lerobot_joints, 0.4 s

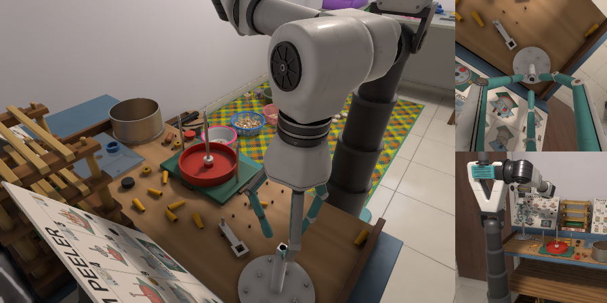R joints 64 10 -81 78 63 -89 -30, 599 54 176, 1 0 -100, -13 99 0, 37, tips 0 -25 200, 22 12 200, -21 12 199. Torso joints 540. Base. Camera 866 172 567, -60 -53 -60, -65 76 -2
{"j1.pos": 63.5, "j2.pos": 9.6, "j3.pos": -80.6, "j4.pos": 78.5, "j5.pos": 63.0, "j6.pos": -88.9, "j7.pos": -30.4, "grip.pos": 21, "thumb_x.pos": 0.0, "thumb_y.pos": -24.7, "thumb_z.pos": 199.7, "index_x.pos": 21.7, "index_y.pos": 12.4, "index_z.pos": 199.6, "middle_x.pos": -21.2, "middle_y.pos": 12.1, "middle_z.pos": 199.5, "t1.pos": 539.7, "forward.pos": 0.0, "left.pos": 0.0, "turn_left.pos": 0.0}

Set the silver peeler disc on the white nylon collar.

{"j1.pos": 61.5, "j2.pos": 8.5, "j3.pos": -81.9, "j4.pos": 75.3, "j5.pos": 61.3, "j6.pos": -85.9, "j7.pos": -31.6, "grip.pos": 21, "thumb_x.pos": 0.0, "thumb_y.pos": -25.0, "thumb_z.pos": 199.8, "index_x.pos": 22.1, "index_y.pos": 12.2, "index_z.pos": 199.8, "middle_x.pos": -21.4, "middle_y.pos": 12.1, "middle_z.pos": 199.4, "t1.pos": 539.7, "forward.pos": 0.0, "left.pos": 0.3, "turn_left.pos": 0.0}
